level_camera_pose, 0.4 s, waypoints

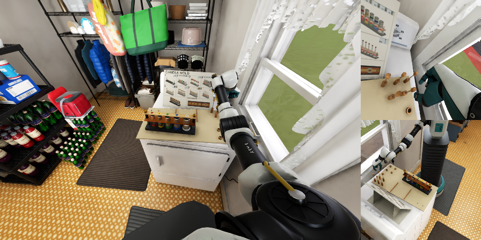R 322 470 698, 0 100 0, 70 0 72, 13, tips 15 27 124, 15 67 125, 7 43 74, -10 40 66, -22 39 60. Base. Head -26 43. Camera 1558, 0 69 73, 100 0 0
R580618424500600500570500572013t500500500i500500500m500500500r500500500l500500500 B500500500 E500500

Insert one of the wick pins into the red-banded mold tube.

R581626425500600501570500572013
